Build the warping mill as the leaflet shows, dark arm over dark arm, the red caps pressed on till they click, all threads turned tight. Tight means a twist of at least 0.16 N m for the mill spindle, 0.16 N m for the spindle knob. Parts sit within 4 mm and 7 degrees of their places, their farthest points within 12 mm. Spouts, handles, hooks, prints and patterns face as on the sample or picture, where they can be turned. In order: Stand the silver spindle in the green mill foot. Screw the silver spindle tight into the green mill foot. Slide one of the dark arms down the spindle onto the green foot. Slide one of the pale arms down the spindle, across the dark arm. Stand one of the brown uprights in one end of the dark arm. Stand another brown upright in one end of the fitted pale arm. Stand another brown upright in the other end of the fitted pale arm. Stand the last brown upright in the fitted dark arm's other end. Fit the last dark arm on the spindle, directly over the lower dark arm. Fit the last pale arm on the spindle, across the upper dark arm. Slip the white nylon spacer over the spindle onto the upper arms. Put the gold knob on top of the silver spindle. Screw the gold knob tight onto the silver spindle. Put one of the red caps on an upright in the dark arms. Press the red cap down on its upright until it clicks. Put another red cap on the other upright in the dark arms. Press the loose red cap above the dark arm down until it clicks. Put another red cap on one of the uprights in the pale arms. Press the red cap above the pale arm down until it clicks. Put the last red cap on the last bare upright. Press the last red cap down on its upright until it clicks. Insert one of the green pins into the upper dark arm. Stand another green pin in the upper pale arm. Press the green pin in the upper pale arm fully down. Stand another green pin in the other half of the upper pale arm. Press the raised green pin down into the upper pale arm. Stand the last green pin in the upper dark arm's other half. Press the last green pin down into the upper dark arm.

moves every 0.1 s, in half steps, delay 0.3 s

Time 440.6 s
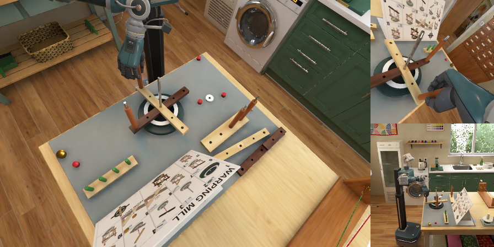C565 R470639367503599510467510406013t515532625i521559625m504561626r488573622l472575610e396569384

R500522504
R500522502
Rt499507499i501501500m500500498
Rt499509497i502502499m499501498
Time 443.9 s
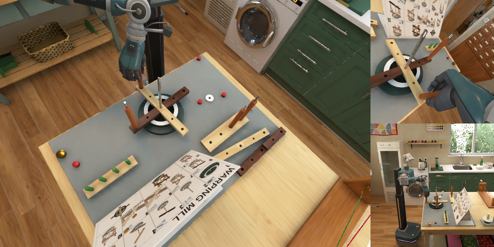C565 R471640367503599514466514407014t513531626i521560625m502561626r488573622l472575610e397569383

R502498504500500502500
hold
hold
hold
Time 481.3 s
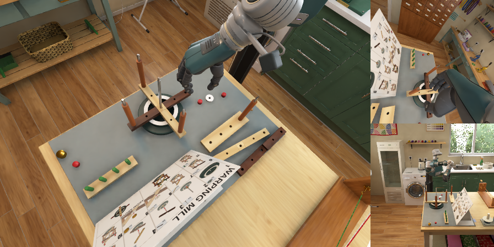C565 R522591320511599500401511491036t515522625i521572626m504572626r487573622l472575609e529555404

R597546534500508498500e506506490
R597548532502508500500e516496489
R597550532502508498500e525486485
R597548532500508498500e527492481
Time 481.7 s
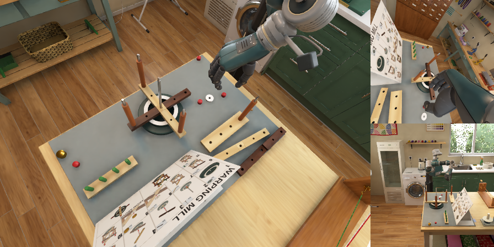C565 R543597327511599500401511497036t515522625i521572626m504572626r487573622l472575609e530553405

R595548534500508498500e527502477
R589550533502508498500e531506473
R575550525502506498500
R555550520500504500500
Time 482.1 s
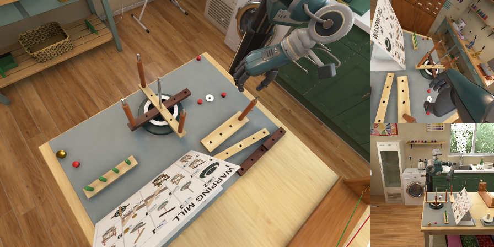C565 R564607334511599499401511504036t515522625i521572626m504572626r487573622l472575609e535551402

R531548513500504500500
R512540506
R504524502
R502506502
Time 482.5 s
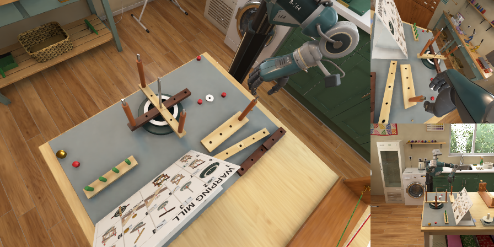C565 R578619339511599499401511508036t515522625i521572626m504572626r487573622l472575609e541553396

hold
hold
R502514502
R502534502
R502552502500500498500
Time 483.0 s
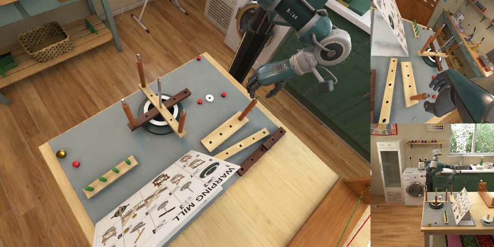C565 R578623339512599499401512509036t515522625i521572626m504572626r487573622l472575609e541555394

R502562504
R502572504e501528484
R502574502
R504560502
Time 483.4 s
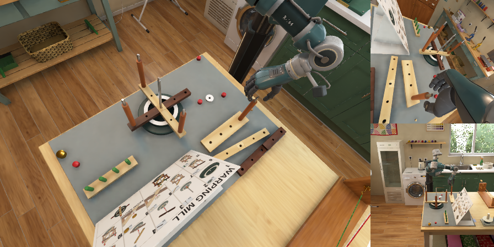C565 R579630339513599500401513509036t515522625i521572626m504572626r487573622l472575609e540559393

R502546502
R502530502
R502520504
hold
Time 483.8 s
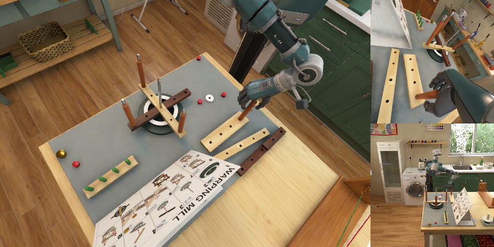C565 R579645339513599500401513509036t515522625i521572626m504572626r487573622l472575609e541565389

hold
hold
Rt501512500i501493501m500492501
hold
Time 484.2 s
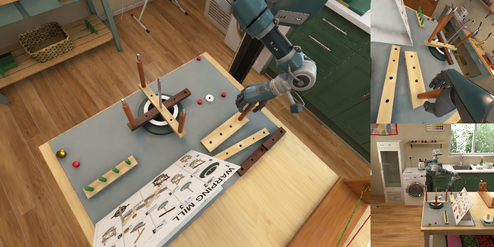C565 R579650340513599500401513509036t515522625i521572626m504572626r487573622l472575609e541568388

Ri500492500m500492500
Ri499492499m500493499
hold
Rt500502500i500496499m500495499
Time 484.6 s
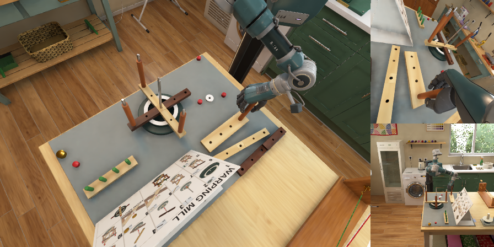C565 R579650340513599500401513509020t516531625i522566627m504566627r487573622l472575609e541568388

Rt500504499i500495498m501493497
Rt500506499i500494498m501492497
Rt500508497i500494497m501492496
Rt499510497i500494498
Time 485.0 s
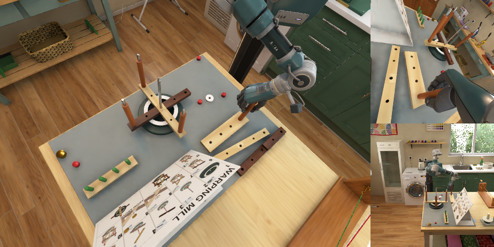C565 R579650340513599500401513509014t516532625i521561626m504561626r487573622l472575609e541568388

Rt499511496m500494496
hold
R502496502
R502482502
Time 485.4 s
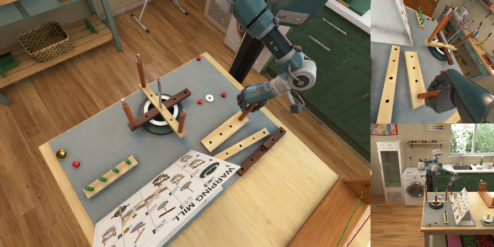C565 R579650340513599500401513509013t516531625i522558625m504559625r487573622l472575609e541568388

R502466502
R500452502
R494446506500502500500e495472516
R474450513
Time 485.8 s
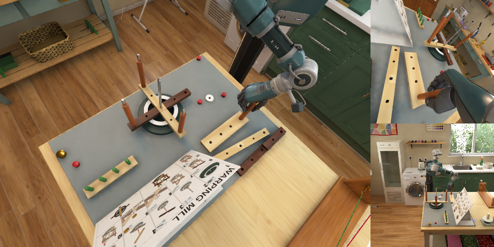C565 R579647339513599499401513509012t516531624i522558625m504559624r487573622l472575609e540567389

R453458522500502500500
R427466531500504500500
R411470535
R403472540500502502500e433498569
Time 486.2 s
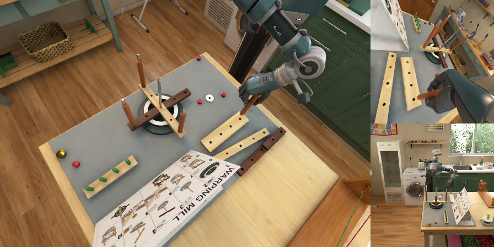C565 R575637341513599499401513510012t516531624i522558625m504559624r487573622l472575609e538561393

R403472540500504502500e437500572
R403470540500504500500e439508576
R403472540500504500500
R404472542
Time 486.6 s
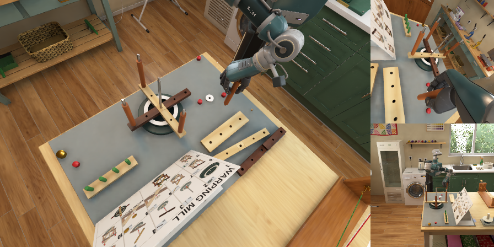C565 R554631349513599499402513512012t516531624i522558625m504559624r487573622l472575609e524560406

R405472540502504502500
R413482537
R425496531500504502500e470526557
R445522524
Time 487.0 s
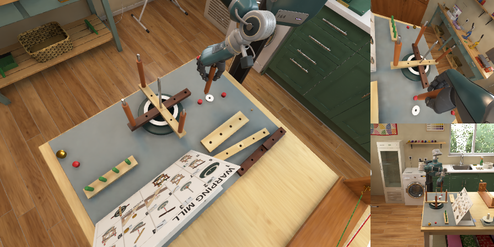C565 R533624357513599498402514514012t516531624i522558625m504559624r487573622l472575609e511564423

R465542515500502500500
R484548509500502500500
R496542504
R502524502
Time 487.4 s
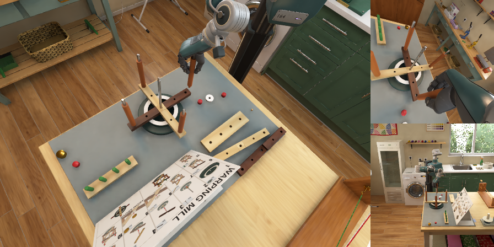C565 R518626363513599498402513517012t516532624i522558625m504559624r487573622l472575609e505570435

R504506502
hold
hold
R502498502500500502500
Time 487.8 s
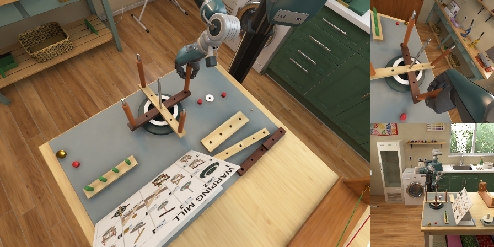C565 R516634363513599498402513517012t516532624i522558625m504559624r487573622l472575609e503574436

R502500500500500504500
R504502500498500504500
R504504502498502504500
hold
R502500502500500500500
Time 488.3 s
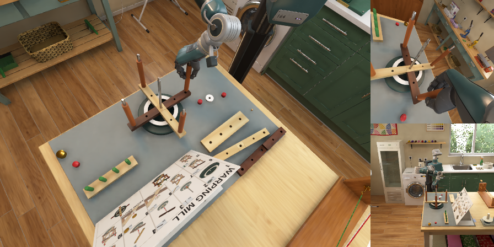C565 R516634363512599498402512517012t516532624i522558625m504559624r487573622l472575609e503573436

hold
hold
R502500502
R502502502
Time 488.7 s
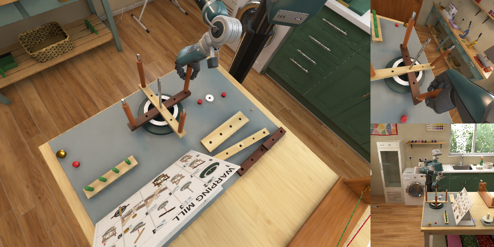C565 R516635363510599498402511518012t516532624i522558625m504559624r487573622l472575609e503573435

R502504502
R502506502
R502510502
R502512502e496516500
R502516502e494522500
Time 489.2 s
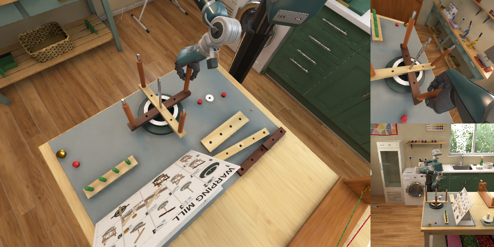C565 R516635363510599498402511518012t516532624i522558625m504559624r487573622l472575609e503574435

R502518504e496522498
R502514502e496514502
Re498506502
hold
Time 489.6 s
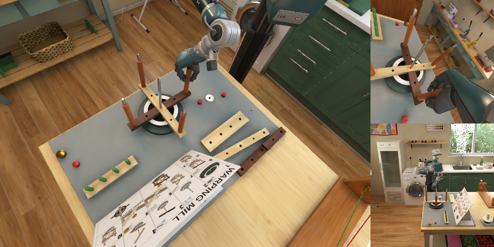C565 R516638363510599497402511518012t516531624i522558625m504558624r487573622l472575609e503576435

hold
R502514502
R502522502
R502524504
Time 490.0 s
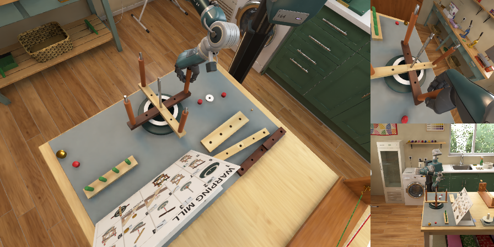C565 R516639363510599498402511518012t516531624i522557625m504558623r487573622l472575609e503577435

R502522504t498507500i499505502m500502503
R502518504t498510500i498507503m501502503
Rt498513499i498508503
R500502504t499516496i500502500m501500501
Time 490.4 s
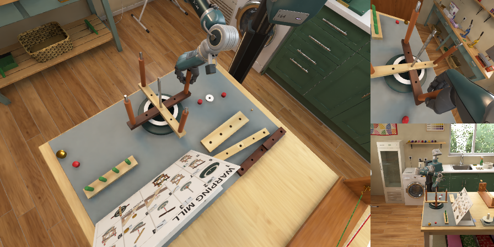C565 R516641363510599497402511518012t516530624i522557624m504558623r487573622l472575609e503578435

R498492504t499517495i501497499m500499500
R498488504t497511495m500496498
R500486504
R502490504
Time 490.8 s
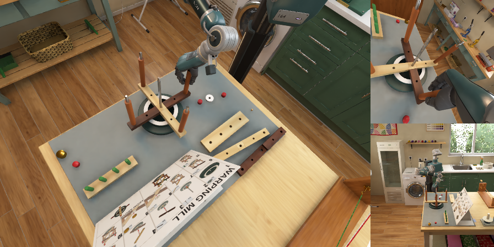C565 R516642363511599497402511518015t515533626i520563627m505562627r487573622l472575609e502578435

hold
hold
hold
R500498504498500498500
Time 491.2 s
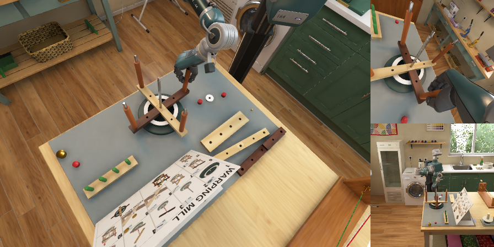C565 R516640363511599498402511518013t514534624i521561626m504563627r487573622l472575609e502578435

R496498506494500494500
R494500508494500492500t497501500i500498499
R494500508494500492500
Rt497501500
Rt497504499i500499499m500495498
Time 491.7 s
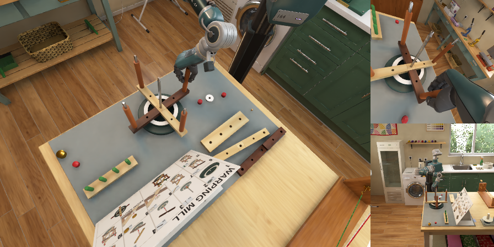C565 R515640364513599496403514518013t514534624i521561626m504564627r487573622l472575609e501579437

R504498502t498506498
Rt499508497
hold
hold
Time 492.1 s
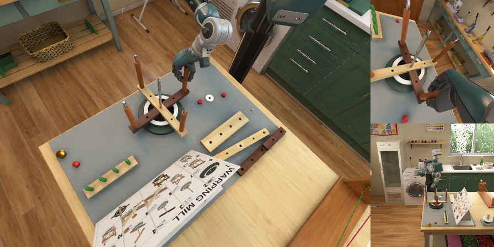C565 R514640364516598493403517517014t513532625i521559625m504563627r487573622l472575609e501581440

R502498502
R502498500
R502498500502500500500
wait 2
R502498502498500500500
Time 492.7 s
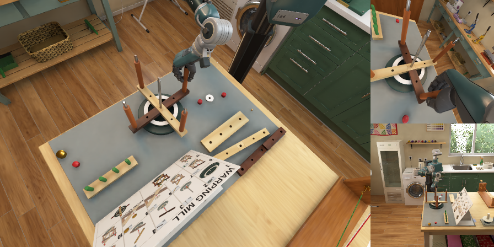C565 R514640364516598493403517517013t513533624i521559625m504563627r487573622l472575609e501581440

R502498504
R500498504498500498500
R500498504498500498500
hold
